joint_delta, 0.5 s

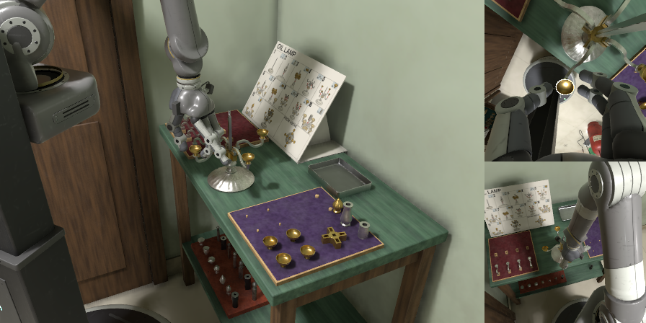R joints 37 34 3 137 -15 11 71, 349 -193 141, 0 0 -100, -9 -100 0, 47, tips 0 -36 176, 30 33 178, 0 34 178, -30 124 157. Torso joints 915. Base. Camera -516 -772 712, 77 38 -51, 44 -90 -1

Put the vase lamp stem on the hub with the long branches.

R593427548501473588386499t500500500i500500500m500500500r500500500 B500500500
